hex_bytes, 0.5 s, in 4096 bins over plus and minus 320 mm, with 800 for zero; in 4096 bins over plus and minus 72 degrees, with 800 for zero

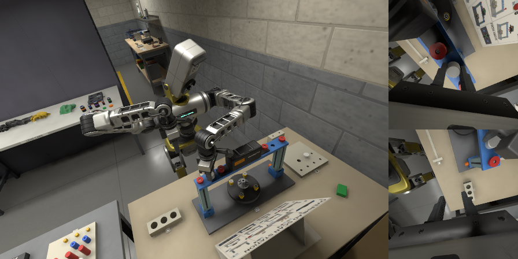R -168 538 578, 0 100 0, 35 0 -94, 39. L -30 639 487, 0 100 0, -34 0 -94, 30. Base. Camera 1685, -10 61 78, 99 16 0

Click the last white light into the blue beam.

800800800800800800A498008007F0800800800988800800800
